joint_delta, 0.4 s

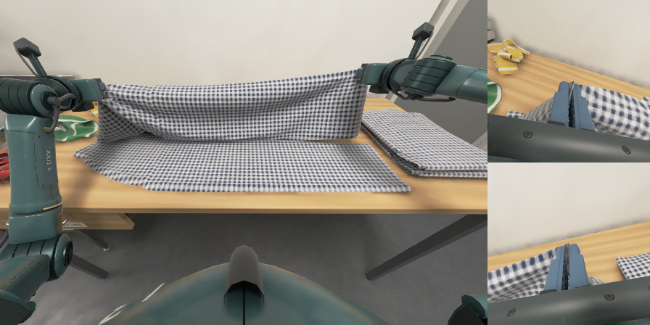R joints 116 61 -116 94 -149 30 75, 676 -362 1050, 98 0 -22, 0 -100 -1, 5. L joints 36 32 6 107 -158 68 10, 611 414 1029, 96 14 -23, 14 -99 1, 4. Torso joints 267. Base. Head 0 43. Camera 112 0 1200, 73 0 -68, 0 -100 0

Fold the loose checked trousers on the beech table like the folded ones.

R477519520522443505533497 L497400579513474515393498 B500500500
